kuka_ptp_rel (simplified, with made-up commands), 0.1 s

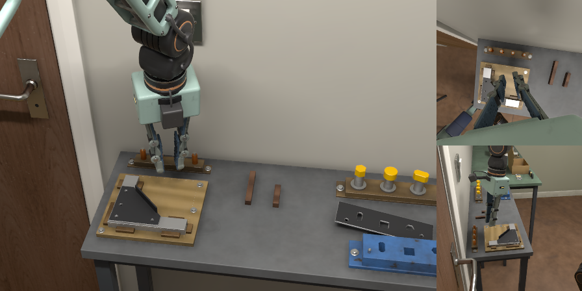R joints -6 43 13 101 -4 30 -46, 535 182 81, 7 15 -99, 90 -44 0, 21. Torso joints 348. Camera 38 -542 829, 49 59 -64, 76 -65 -2

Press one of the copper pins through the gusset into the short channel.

PTP_REL {A1 0.14, A2 0.43, A3 -0.15, A4 -0.50, A5 1.52, A6 -1.74, A7 2.01}
